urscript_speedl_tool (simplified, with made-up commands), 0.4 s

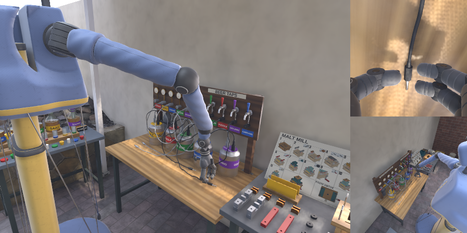R 228 812 1202, 17 98 -7, 56 -4 82, 22, tips 0 -23 159, 15 22 160, -15 21 160. Base. Camera 845, 1 31 95, 100 -2 0

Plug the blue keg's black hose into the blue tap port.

speedl(in_tool([0.007, -0.003, 0.062, 0.00, 0.00, 0.01]), a=5)
rq_move(219)
set_thumb([0.000, 0.000, 0.000])
set_index([0.000, 0.000, 0.000])
set_middle([0.000, 0.000, 0.000])
set_base([0.000, 0.000, 0.000])
